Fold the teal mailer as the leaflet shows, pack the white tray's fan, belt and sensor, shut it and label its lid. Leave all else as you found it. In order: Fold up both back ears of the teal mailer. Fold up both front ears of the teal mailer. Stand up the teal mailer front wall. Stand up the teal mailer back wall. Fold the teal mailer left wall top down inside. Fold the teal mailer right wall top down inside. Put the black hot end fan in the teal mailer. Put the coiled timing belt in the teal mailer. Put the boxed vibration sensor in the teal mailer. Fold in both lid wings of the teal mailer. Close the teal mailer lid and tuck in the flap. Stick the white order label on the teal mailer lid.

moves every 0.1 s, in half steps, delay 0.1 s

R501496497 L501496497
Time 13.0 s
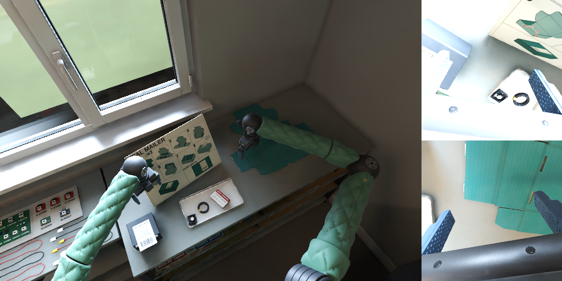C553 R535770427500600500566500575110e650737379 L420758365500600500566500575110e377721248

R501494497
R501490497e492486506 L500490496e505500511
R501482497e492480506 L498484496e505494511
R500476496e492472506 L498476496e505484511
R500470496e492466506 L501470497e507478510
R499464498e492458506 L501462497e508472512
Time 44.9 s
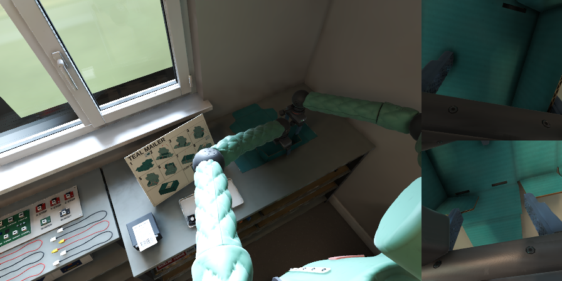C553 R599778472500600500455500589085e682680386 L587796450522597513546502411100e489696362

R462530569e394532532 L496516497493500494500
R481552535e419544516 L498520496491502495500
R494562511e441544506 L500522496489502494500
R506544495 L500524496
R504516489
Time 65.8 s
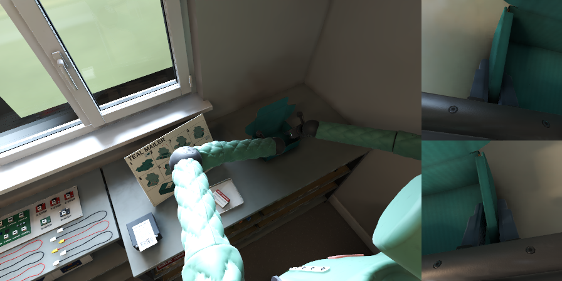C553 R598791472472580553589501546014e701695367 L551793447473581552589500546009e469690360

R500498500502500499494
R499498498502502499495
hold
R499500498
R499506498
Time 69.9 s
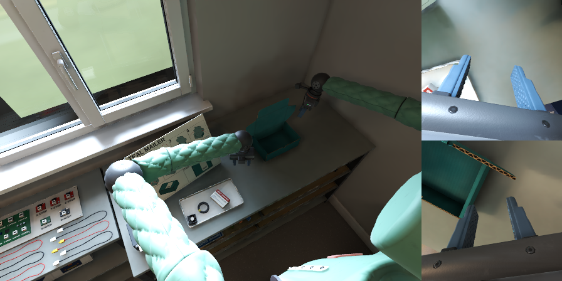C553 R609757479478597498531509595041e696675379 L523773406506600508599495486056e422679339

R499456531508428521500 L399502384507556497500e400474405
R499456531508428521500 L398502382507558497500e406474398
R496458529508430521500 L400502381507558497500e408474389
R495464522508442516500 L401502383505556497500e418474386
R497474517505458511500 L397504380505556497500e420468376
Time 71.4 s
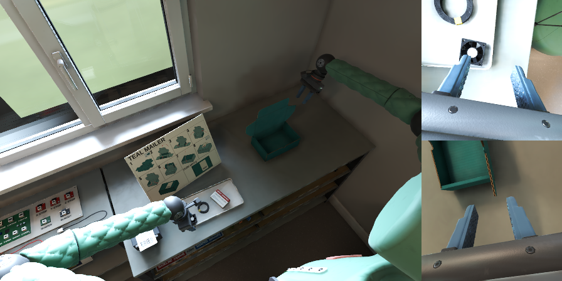C553 R608745489464591481454500589041e684675386 L466782340523597507529500404056e373662264

hold
hold
R501498497
R502498499 L502498499
hold
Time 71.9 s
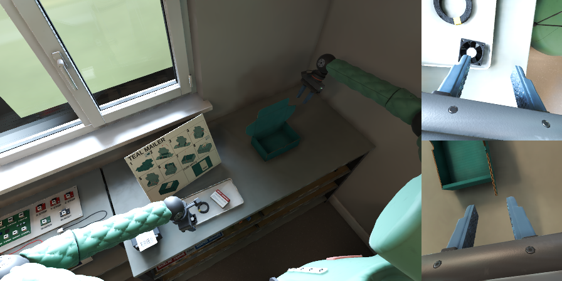C553 R608744489464591482454500589041e685675386 L467782340523597507529500404056e373662264

hold
hold
L511522499501496502500
L519544502501494502500
R501498497 L521548503500494500500
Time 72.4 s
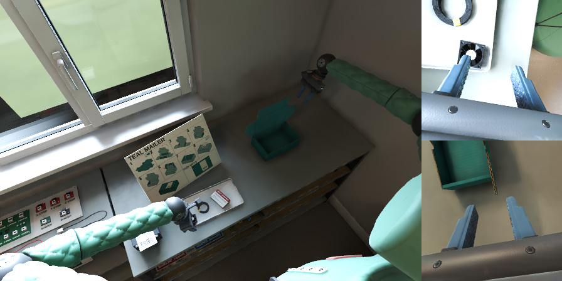C553 R609744489464591482454500589041e685675386 L468785340522597507531500405056e374663266

L515536504
L509524500500498500500
L504514498
L499506498
L497502504e504500518
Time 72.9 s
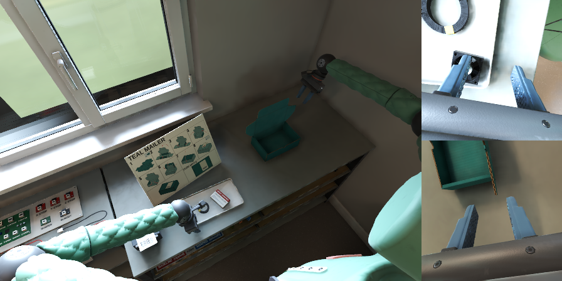C553 R609744489464591482454500589041e685675386 L471793341522597508533500406056e376669271

L495502509e507500523
L496502515e506496526
L496502515
L497500512
L499496507
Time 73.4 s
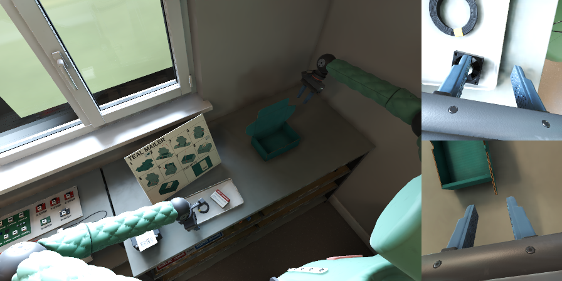C553 R609745489464591482454500589041e685675386 L470793344522597508533500406055e376668273

L498490505
L488474512
L477462522
L468466526
L465476525
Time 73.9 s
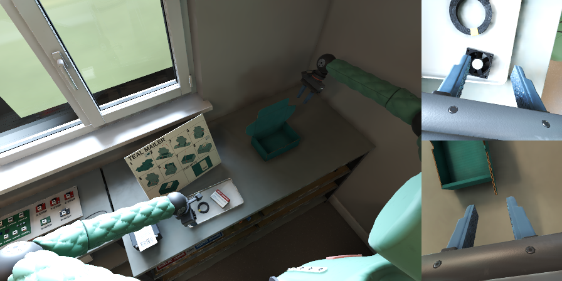C553 R609744489464591482454500589041e685675386 L466787349522597508533500406056e376666273

L476488514
hold
hold
hold
L501484497500502500494
L501476497500504500500
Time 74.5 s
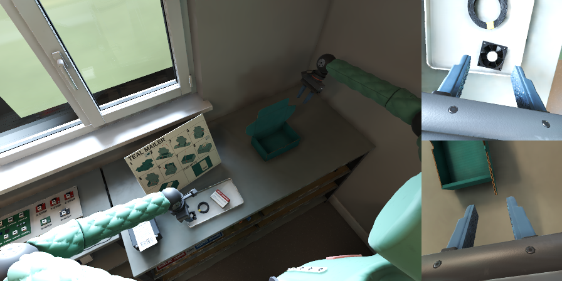C553 R609744489464591482454500589041e685675386 L462786351523597508533500406056e375663271

L506498499502504499500
L511528499
L512544501e515522542
L511542504
L510536502
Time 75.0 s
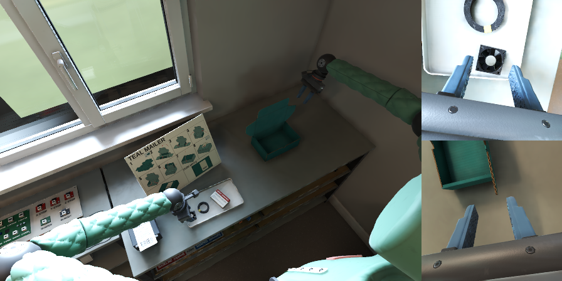C553 R609744489464591482454500589041e685675386 L464789351523597508531500405050e376665274

L508528498
L504514498500500500500
hold
hold
L501498497500500500486
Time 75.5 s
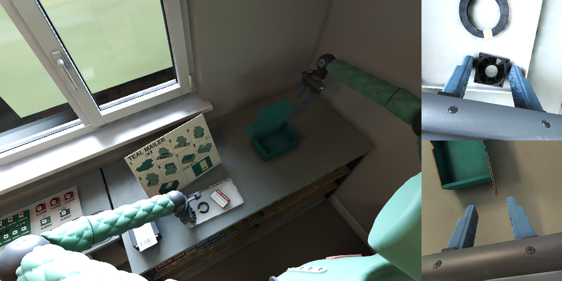C553 R609744489464591482454500589041e685675386 L465795352523597508531500405050e377668277

hold
hold
hold
hold
hold
L501468497500500500495
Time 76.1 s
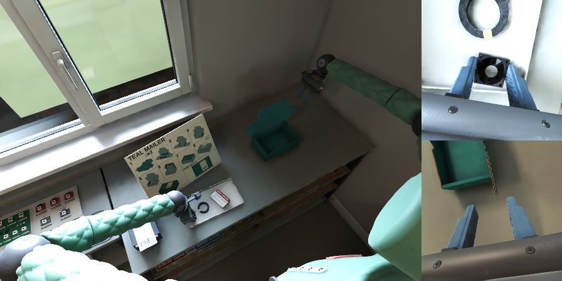C553 R609745489464591482454500589041e685675386 L465795352523597508531500405039e377668277

L505440502500498500500
L524422518500490500500
L552426535500478500500e511486543
L582448561500466500500e531506585
L604472579500456500500e548528612
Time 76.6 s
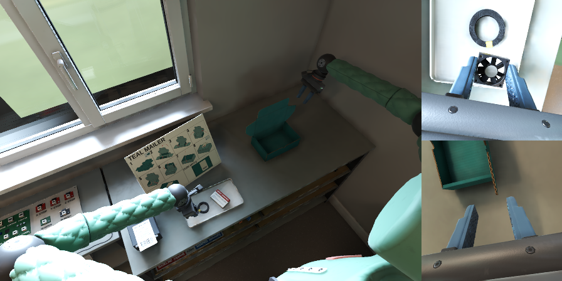C553 R609744489464591482454500589041e685675386 L468784355523597509535500406039e377664278

L616490587500452500500e563546625
L614490588500450500500e570548622
L612488582500450500500e576548615
L614488583502450499500e587550614
L612488582502452499500e593548609
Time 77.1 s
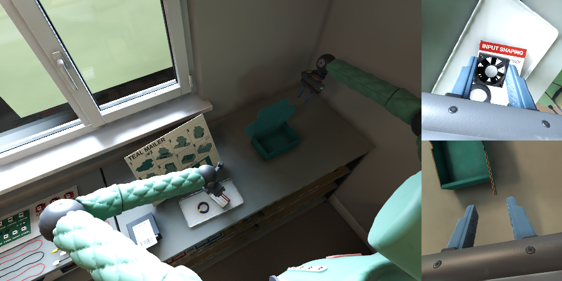C553 R609745489464591481454500589041e685676386 L498778379517597517572500431039e391673306

L610488583502452499500e600546605
L610488583502450499500e607544600
L611490585500450500500e617544598
L608490584500452500500e619542590
L607490582503452501500e626538584
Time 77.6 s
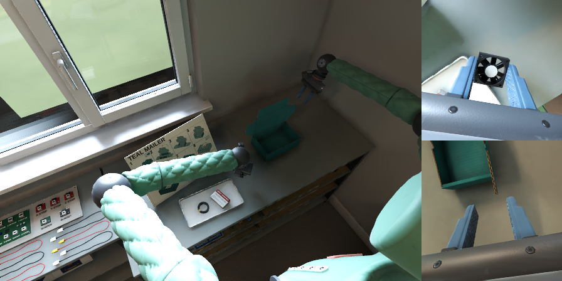C553 R609745489464591482454500589041e685675385 L527775401508597522595500469039e416684332

L610490583503450501500e632536579
L606490580502452499500e637532570
L607492582502452499500e642530563
L605492583502452499500e651526557
L602494580502454499500e652522550
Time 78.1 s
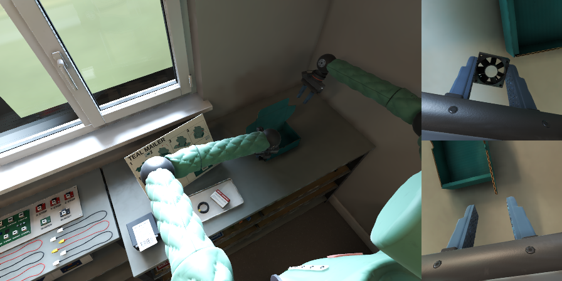C553 R609745489464591482454500589041e686675385 L556774424497597524599500512039e449692351

L597494576502456499500e655518544
L576498557503466501500
L552496540503478501500
L520496519502488499500
hold
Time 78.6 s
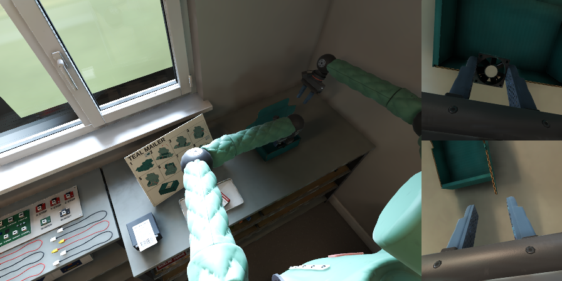C553 R609745489464591481454500589041e685675385 L578774442489597522590500544039e479695361

hold
hold
hold
hold
L497520504
